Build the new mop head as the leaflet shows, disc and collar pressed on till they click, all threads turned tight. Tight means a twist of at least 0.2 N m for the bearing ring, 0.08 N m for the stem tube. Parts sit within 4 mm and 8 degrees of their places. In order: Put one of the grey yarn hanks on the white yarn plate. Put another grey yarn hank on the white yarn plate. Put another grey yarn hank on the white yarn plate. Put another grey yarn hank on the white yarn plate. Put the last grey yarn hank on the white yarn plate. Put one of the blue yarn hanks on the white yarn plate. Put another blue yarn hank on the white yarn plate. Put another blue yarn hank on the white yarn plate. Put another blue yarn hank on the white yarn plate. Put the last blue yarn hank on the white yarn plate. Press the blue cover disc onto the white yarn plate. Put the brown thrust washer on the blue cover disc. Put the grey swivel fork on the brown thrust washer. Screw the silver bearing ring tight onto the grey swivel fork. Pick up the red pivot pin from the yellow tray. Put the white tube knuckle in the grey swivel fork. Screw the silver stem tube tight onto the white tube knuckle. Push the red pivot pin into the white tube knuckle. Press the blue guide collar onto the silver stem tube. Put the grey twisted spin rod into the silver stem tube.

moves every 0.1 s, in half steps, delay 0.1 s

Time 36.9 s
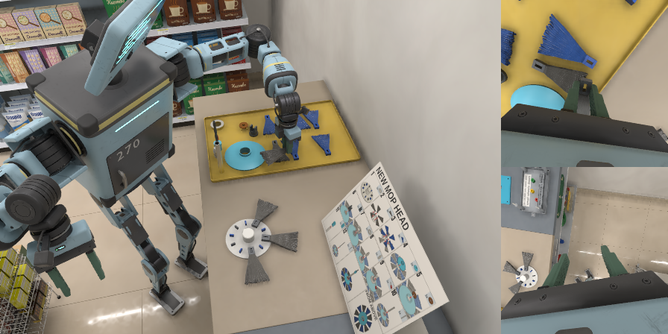C547 R402680341517594470414500449060e324662357 L519751506501600500539500408019e496677578

L431502395500550502500e537496410
L434500393500550502500e533498400
L432502393500550500500e528500394
L432502393498548500500e520500391
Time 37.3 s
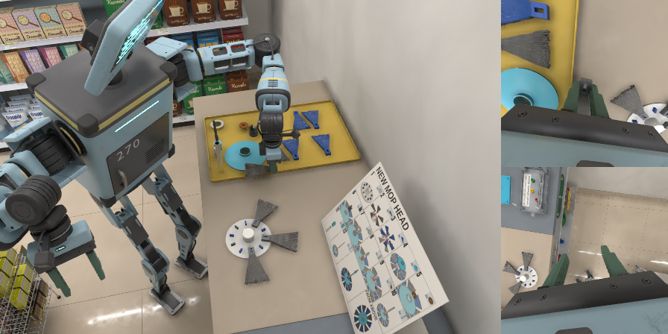C547 R402680341517594470414500449060e324662357 L504752482500600501502501400019e504676558

L432500393498548502500e510502386
L434500393500550502500e501504380
L434502393500550500500e493504381
L432504393498550500500e484508383
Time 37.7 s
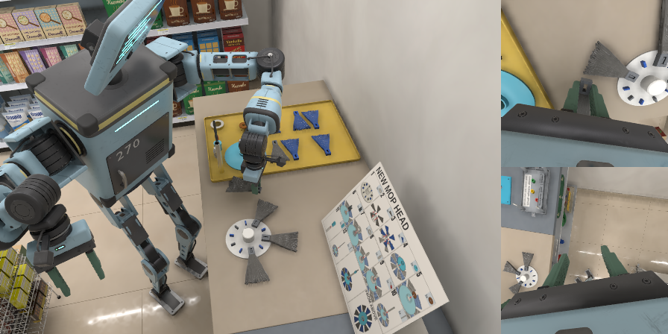C547 R402680341517594470414500449060e324662357 L489752458500600501464501407019e506676533

L432502393498550500500e474508384
L441510405500544500500
L453522426498534500500
L471524456498520500500
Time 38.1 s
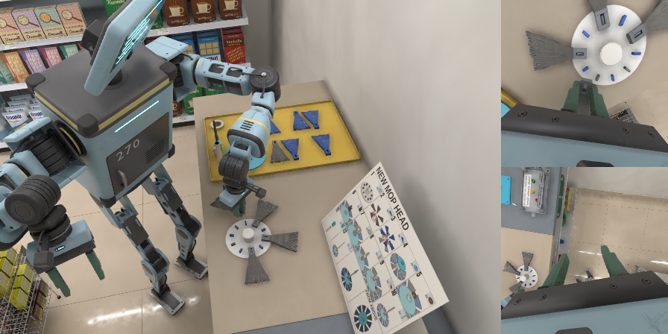C547 R402680341517594470414500449060e324662357 L476754436500600501434501425019e501678508

L489512483
hold
hold
L502502500
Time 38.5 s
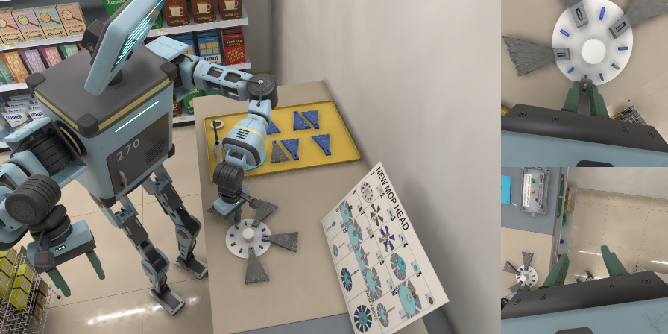C547 R402680341517594470414500449060e324662357 L473756432500600500430500428019e499680502

L500514498
L500526498
L500528500
L500526500
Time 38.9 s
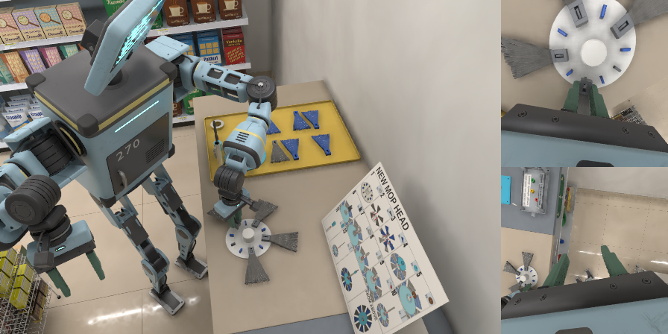C547 R402680341517594470414500449060e324662357 L473760432500600500430500428019e498682501

L500524500
L500520500
L500514500
hold
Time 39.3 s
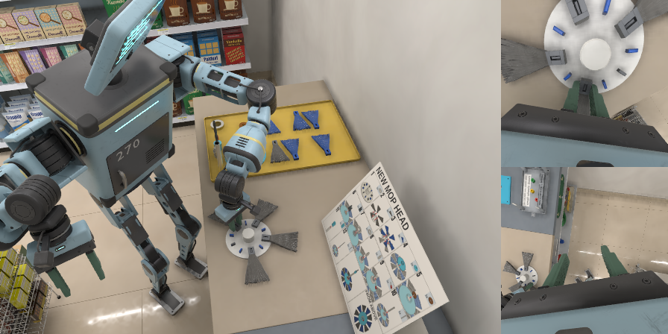C547 R402680341517594470414500449060e324662357 L473765432500600500430500428019e498685501

hold
L500500500500500502510
L500500500500500502503
hold
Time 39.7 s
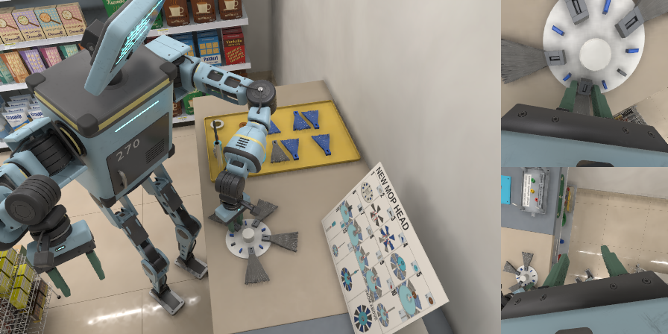C547 R402680341517594470414500449060e324662357 L473765432500600500430500428027e498686501

L500496502
L498486506
L501454512500504498500
L508426525500508498500
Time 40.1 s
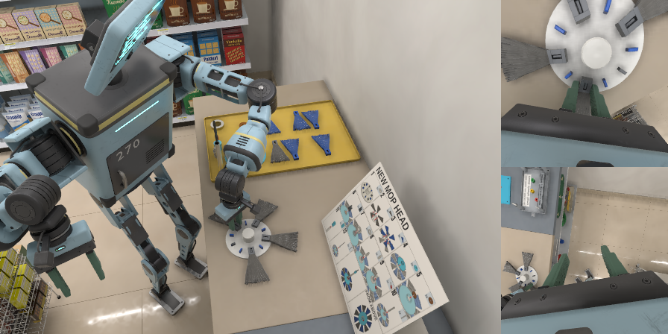C547 R402680341517594470414500449060e324662357 L473763433500600500430500429022e498685501

L524434562500514500500e527452566
L535460599500520502504e535464601
L544482615500522500500e532480619
L544496619500522500500e521490624
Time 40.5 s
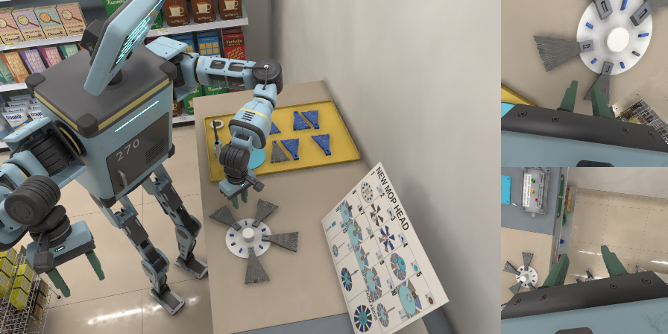C547 R402681341517594470414500449060e324662357 L479750449500600499422500437026e504676515

L544500619502520500500e511492627
L544502619502520500500e501496628
L544502619502520500500e490498632
L544500619500520500500e476500633
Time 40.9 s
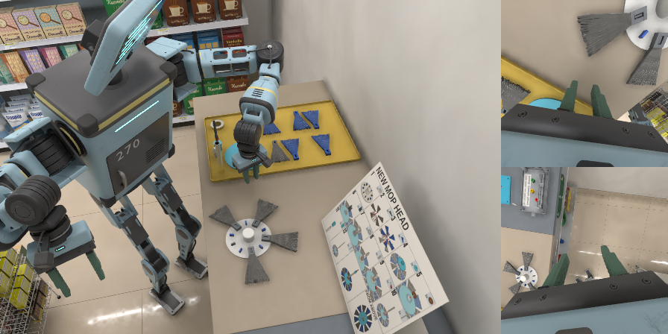C547 R402681341517594470414500449060e324662357 L488750475500600499413500451026e506674543

L544500619500520500500
L544500617502520500500
L544500617502520500500
L546500618502522500500
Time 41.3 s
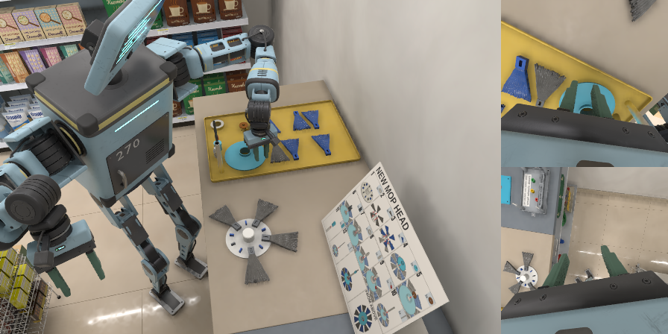C547 R402680341517594470414500449060e324662358 L497750501500600499407500464026e499675572

L544502619502522500500
L542508615500520500500
L535532597500518500500
L527552570502516500500
